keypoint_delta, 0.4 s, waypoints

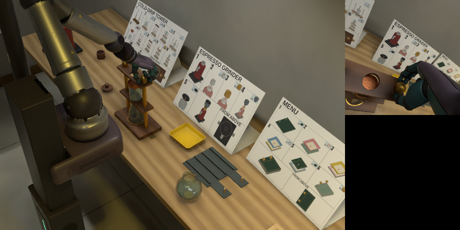R -115 1091 1480, 0 100 -2, 92 1 38, 30, tips 15 24 124, 24 69 125, 6 69 125, -10 40 66, -22 39 59. Base. Camera 1377, 0 65 76, 100 0 0

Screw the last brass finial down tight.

R498499500523500485479499524t500500500i500500500m500499500r500500500l500500500 B500500500
